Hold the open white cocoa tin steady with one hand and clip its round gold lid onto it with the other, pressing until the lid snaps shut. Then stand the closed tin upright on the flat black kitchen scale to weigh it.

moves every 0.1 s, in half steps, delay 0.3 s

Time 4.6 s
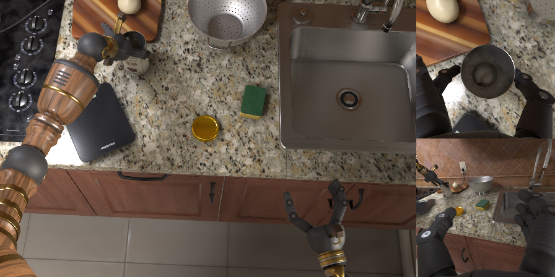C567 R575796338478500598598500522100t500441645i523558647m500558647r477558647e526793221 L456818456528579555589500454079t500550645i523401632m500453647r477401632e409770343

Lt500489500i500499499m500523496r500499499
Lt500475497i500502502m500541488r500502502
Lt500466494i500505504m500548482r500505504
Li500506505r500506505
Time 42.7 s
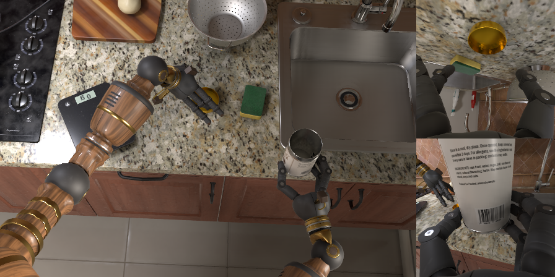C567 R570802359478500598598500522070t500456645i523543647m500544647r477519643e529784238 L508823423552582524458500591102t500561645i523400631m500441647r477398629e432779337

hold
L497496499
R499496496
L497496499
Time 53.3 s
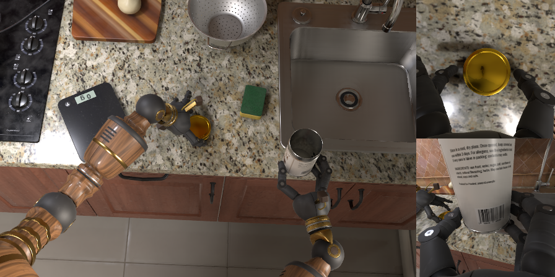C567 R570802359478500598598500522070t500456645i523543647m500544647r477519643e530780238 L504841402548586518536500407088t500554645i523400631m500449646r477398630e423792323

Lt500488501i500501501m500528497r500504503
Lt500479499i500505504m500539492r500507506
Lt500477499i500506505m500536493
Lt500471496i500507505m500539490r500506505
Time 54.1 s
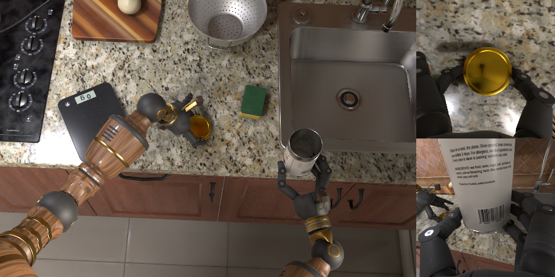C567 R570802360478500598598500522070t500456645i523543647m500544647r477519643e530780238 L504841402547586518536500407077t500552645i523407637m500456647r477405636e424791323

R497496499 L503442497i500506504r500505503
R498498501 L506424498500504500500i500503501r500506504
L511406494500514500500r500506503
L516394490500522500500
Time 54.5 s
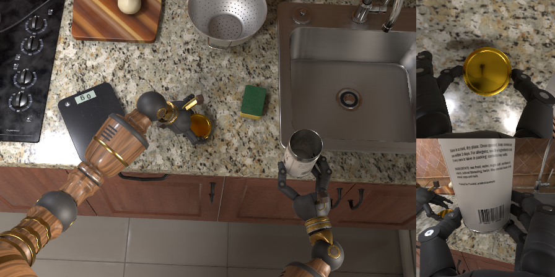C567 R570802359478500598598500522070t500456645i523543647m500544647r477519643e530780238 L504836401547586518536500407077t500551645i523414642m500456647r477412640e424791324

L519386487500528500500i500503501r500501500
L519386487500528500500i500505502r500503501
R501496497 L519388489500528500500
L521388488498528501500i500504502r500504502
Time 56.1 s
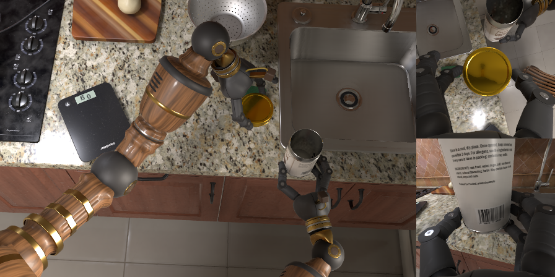C567 R570802359478500598598500522070t500456645i523543647m500544647r477519643e530780238 L541764379546587482463500407077t500551645i523422645m500456647r477422645e461756335

R499496498 L515496488
R500498500
L502500499
hold
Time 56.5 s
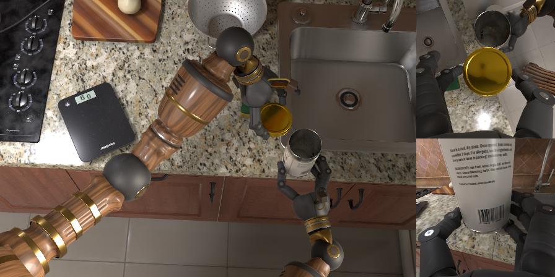C567 R569802359478500598598500522070t500456645i523543647m500544647r477519643e530780238 L549763374544587478454500411077t500551645i523422645m500456647r477422645e469750332

L501498497499500498500
L513502489496500493500
L528508478491500486500
L546516469487500479500
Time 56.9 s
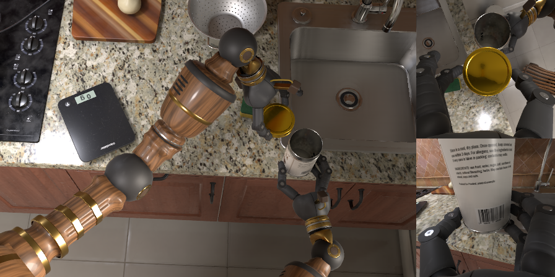C567 R570802359478500598598500522070t500456645i523543647m500544647r477519643e530780238 L550763374544587478455500411077t500551645i523422645m500456647r477422645e470750331

R500498500 L557520463486500477500
L552518467490500482500
L538516474495500491500
L524508479499500496500
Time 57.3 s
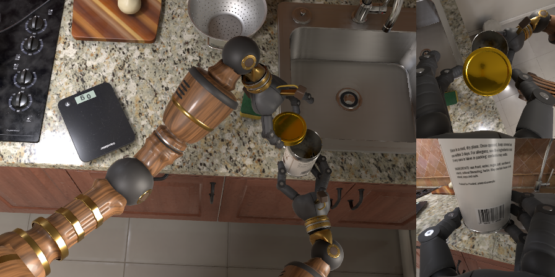C567 R569802359478500598598500522070t500456645i523543647m500544647r477519643e530780238 L559766368554579471454499411077t500551645i523422645m500456647r477422645e470752330

L518502483
R498496501 L510500492506498506500
R498498501 L504504499510498516500
L504504499511500519500
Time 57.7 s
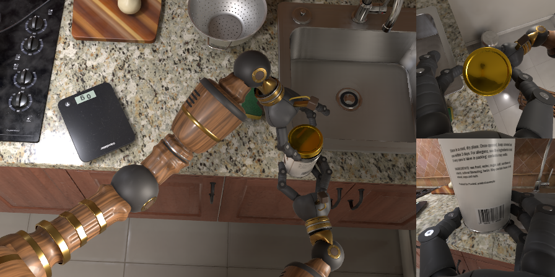C567 R570802359478500598598500522070t500456645i523543647m500544647r477519643e530780238 L567769363558575468454498411077t500551645i523422645m500456647r477422645e473753327

L503504497513500519500
L501506496512500515500
L497510499508500510500
R499492498 L497510499
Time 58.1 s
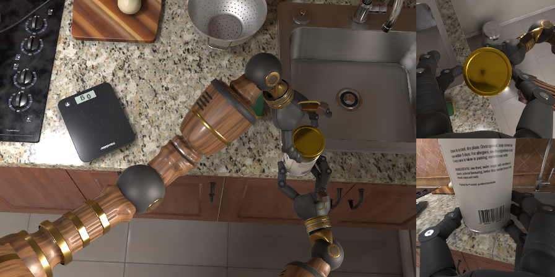C567 R570803360478500598598500522070t500456645i523543647m500544647r477519643e530780238 L568770363550583474455499411077t500551645i523422645m500456647r477422645e477749325

hold
L498508501
R500490500
hold
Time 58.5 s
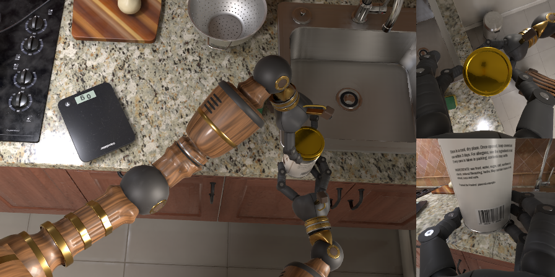C567 R569803359478500598598500522070t500456645i523543647m500544647r477519643e530780238 L568770362545586477455500411077t500552645i523422645m500456647r477422645e479746324

hold
L497502499504500499500
L497498499
R497492499 L495498498505500496500
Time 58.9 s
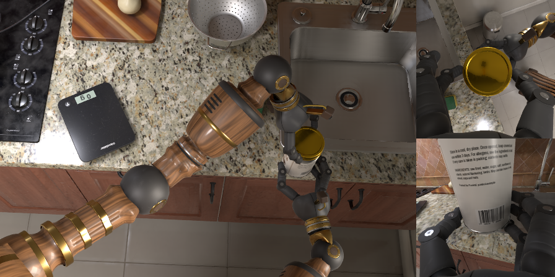C567 R570803359478500598598500522070t500456645i523543647m500544647r477519643e530780238 L568770362545586477455499411077t500552645i523422645m500456647r477422645e479746324

L492496496506500494500
Rt500532494i500473494m500473494 L496500495
L499502496503500497500
hold
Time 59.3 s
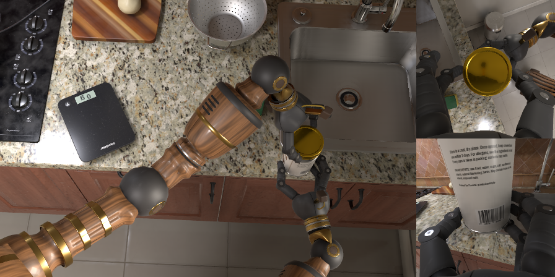C567 R569802360478500597597500522070t500456645i523543647m500544647r477519643e530780238 L567769362546586479455502411077t500551645i523422645m500456647r477422645e478747323

L500500500502500499500
L498500501
L498500501498500501500
L498502501497500503500
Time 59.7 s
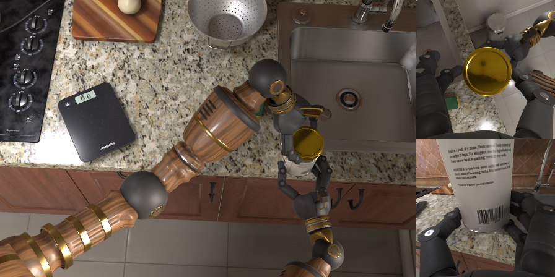C567 R570802359478500598598499522070t500455645i523542646m500543646r477519643e530780238 L568770362548586480455505411077t500551645i523422645m500456647r477422645e478751322

L499502503498500505500
L500502500498500505500
L500502500497500503500
L499502498
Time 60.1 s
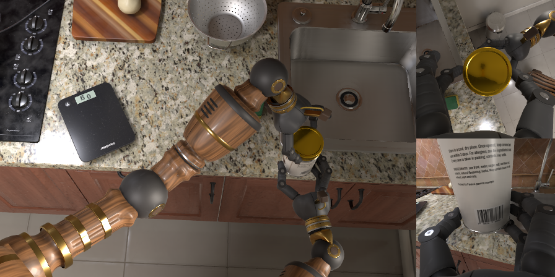C567 R570802359478500598598500522070t500455645i523542646m500543646r477519643e530780238 L568771362546586479455503411077t500551645i523422645m500456647r477422645e478749323

L497502499
hold
hold
hold
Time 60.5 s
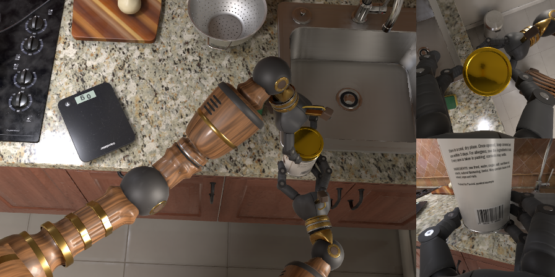C567 R570802359478500598598500522070t500455645i523542646m500543646r477519643e530780238 L568771363545587478455500411077t500551645i523422645m500456647r477422645e479747323

L499500498t500464495m500549484
L499506498t500462494m500551482
L497512499m500552481
L497512497
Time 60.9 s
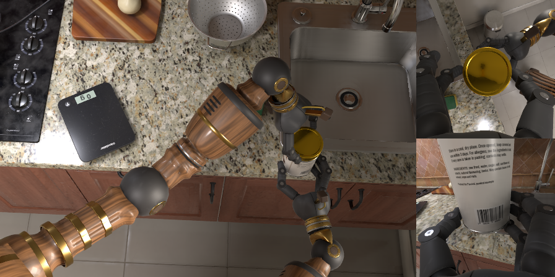C567 R569802360478500598598500522070t500455645i523542646m500543646r477519643e530780238 L568772363545587478455501411077t500551645i523422645m500456647r477422645e479747323

L497512497
L498516501
L499520503
L498520501
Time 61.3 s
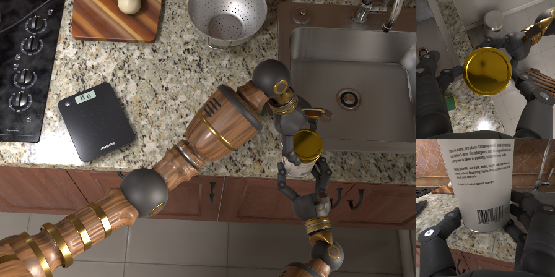C567 R570803359478500598598500522070t500455645i523542646m500543646r477519643e530780238 L568773362545587478454501411077t500551645i523422645m500457646r477422645e479748323

L497518497
Rt500534492i500476497m500475497 L497518497
L499520496
R499486498 L501520496
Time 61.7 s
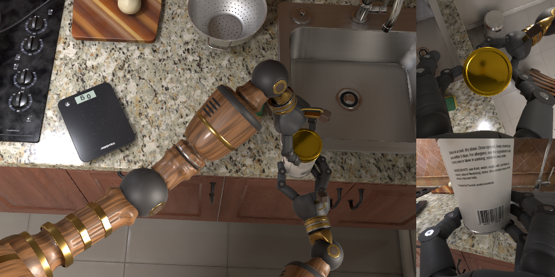C567 R570804360478501598598500522070t500456645i523542646m500543646r477519643e531780238 L568775363545586478455501411077t500551645i523422645m500457646r477422645e478749323

L501522496
hold
L499522496
hold
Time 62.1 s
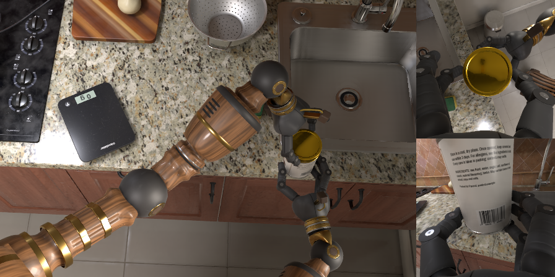C567 R570804359478501598598501522070t500457645i523544647m500545647r477519643e530780238 L568775363545586478455501411077t500552645i523422645m500457646r477422645e478749323

hold
hold
hold
L499508496t500466495m500549484
L499498496t500468496m500547486
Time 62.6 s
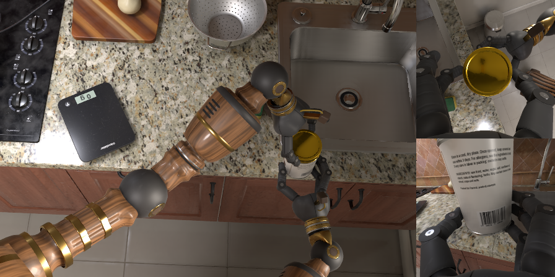C567 R570804359478501598598501522070t500458645i523544647m500545647r477519643e530780238 L568776363545586478455501411077t500552645i523422645m500457646r477422645e478749323

L499494496t500469496m500545487
L499492496t500470497m500543488
L499492496t500471497
L499494496m500542489
L499494496t500473497m500540490
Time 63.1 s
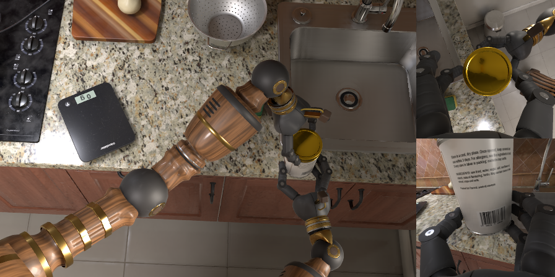C567 R570802359478500598598500522070t500458645i523544647m500545647r477519643e530780238 L568774363545587478455501411077t500552645i523422645m500457646r477422645e478749323

hold
hold
hold
L501496497
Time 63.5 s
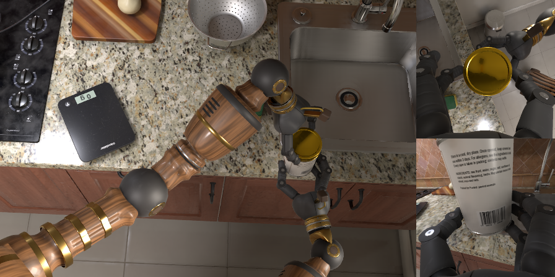C567 R569802360478499598598500522070t500458645i523544647m500545647r477519643e530780238 L567773363545587479455501411077t500552645i523422645m500457646r477422645e478748323

Rt500524495i500480498m500479498
Rt500508499i500493500m500493500 L497494499
Rt500499500i500501500m500501500r500501500 L496494499
R496500499t500498500i500502500m500502500r500502500 L494494500
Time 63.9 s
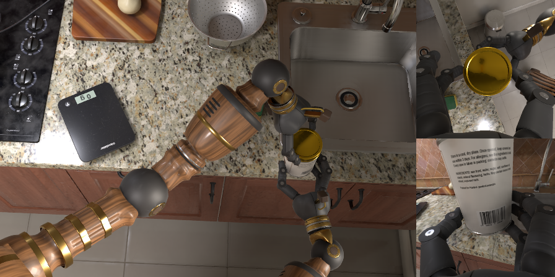C567 R570802359478500598598500522070t500458645i523544647m500545647r477519643e530780238 L568773363545587478455501411077t500552645i523422645m500457646r477422645e478748323

Rt500497500i500503500m500503500r500504500
Rt500497500i500504500m500504500r500505500
Rt500489500i500512500m500512500r500523502
Rt500480500i500518500m500517500r500535503
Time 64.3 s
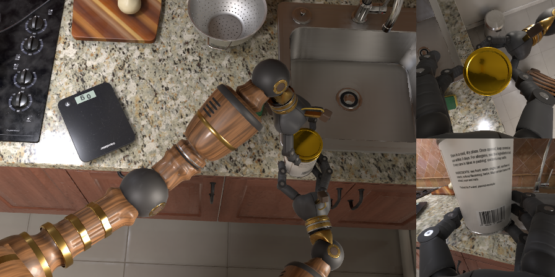C567 R570802359478500598598500522074t500455644i523546647m500547647r477520643e530780238 L568773363545587478455501411077t500552645i523422645m500457646r477422645e478748323

Rt500481500i500516500m500516500
Rt500488500i500508500m500508500r500524501
Ri500501500m500500499r500513500
Rt500499500
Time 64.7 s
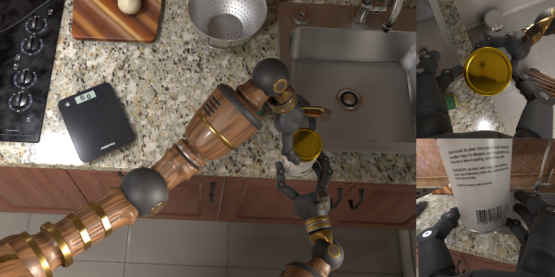C567 R570802359478500598598500522093t500446645i523556647m500557647r477538646e530780238 L568773363545587478455501411077t500552645i523422645m500457646r477422645e478748323

hold
hold
hold
hold
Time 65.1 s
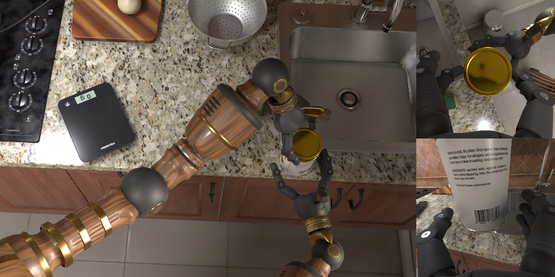C567 R570802359478500598598500522110t500435645i523564647m500563647r477562647e530780238 L567773363545587478455501411077t500552645i523422645m500457646r477422645e478748323

hold
hold
R499498496
R501498485
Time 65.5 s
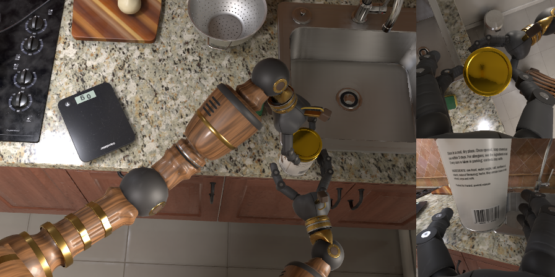C567 R570802359478500598598500522110t500435645i523563647m500563646r477563647e530780238 L567773363545587478455501411077t500552645i523422645m500457646r477422645e478748323

R506498468 L499496503500498500500
R510498444 L494494515500492500500
R514496425 L485490531500484500500
R515500421 L468494555500472500500
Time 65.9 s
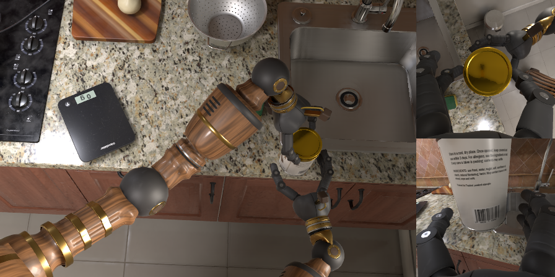C567 R570802358478500598598500522110t500435645i523563647m500563646r477563647e530781237 L568773363545587478455501411077t500552645i523422645m500457646r477422645e478748323

R513500428 L450498570500462500500
R508498449 L430504560500460500500
R506498468 L416506539499460498500
R504498480 L405512524500458500500
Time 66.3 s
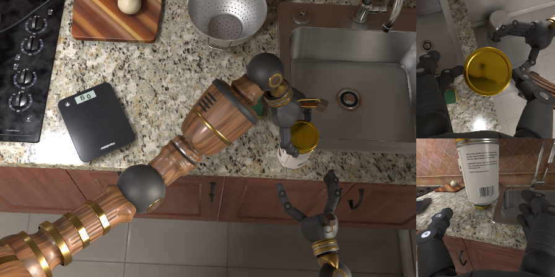C567 R573802344478500598598500522110t500435645i523563647m500563646r477563647e527791226 L565772370547587483466500406077t500552645i523422645m500457646r477422645e476748326

R502498487 L392516518500454500500
R500496494 L386518514500452500500
L383520515500450500500
L381520518500448500500
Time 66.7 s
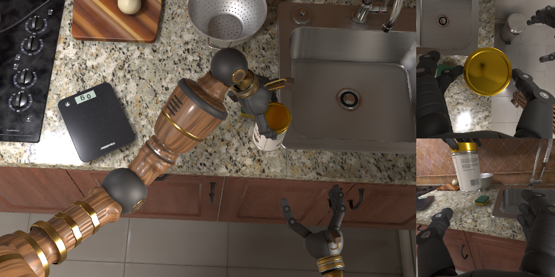C567 R575802336478500598598500522110t500435645i523563647m500563646r477563647e526795219 L547774381550587499497500400077t500552645i523422645m500457646r477422645e465764327

L382520520498448501500
L384520519498450501500
L384520519501450502500
L382520520501448502500
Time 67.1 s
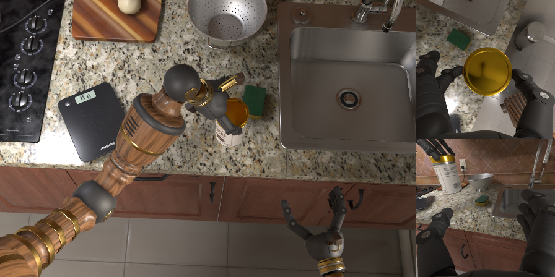C567 R575802335478500598598500522110t500435645i523563647m500563646r477563647e526795219 L522779385547586518535501406077t500552645i523422645m500457646r477422645e445781327

L382520520498448501500
L384520519498450501500
L384518519500450500500
L384518521500448500500
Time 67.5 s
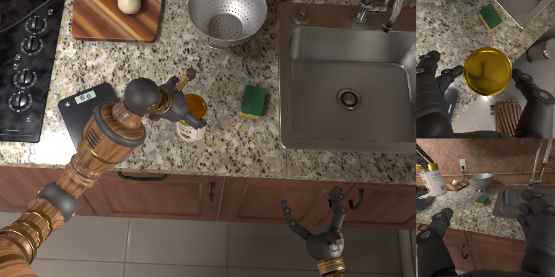C567 R575802335478500598598500522110t500435645i523563647m500563646r477563647e526795219 L496784389537586534568500426077t500552645i523422645m500457646r477422645e422787328

L384520521500448500500
L384520519501448502500
L386518518500450500500
R499500498 L394516518498454501500
